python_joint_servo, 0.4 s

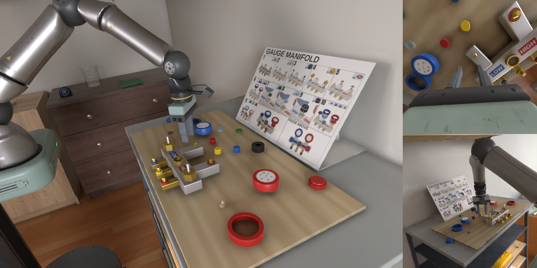R joints -13 49 -49 95 43 56 -9, 562 -187 71, 1 0 -100, -67 -74 0, 37. Torso joints 505. Camera 349 -864 439, 32 83 -46, 91 -41 -11
arm.servo_j([-0.230, 0.847, -0.849, 1.657, 0.744, 0.983, -0.149])
arm.gripper.move(0.037)
torso.move(0.505)

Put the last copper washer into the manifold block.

arm.servo_j([-0.428, 0.795, -0.812, 1.791, 0.735, 0.887, -0.167])
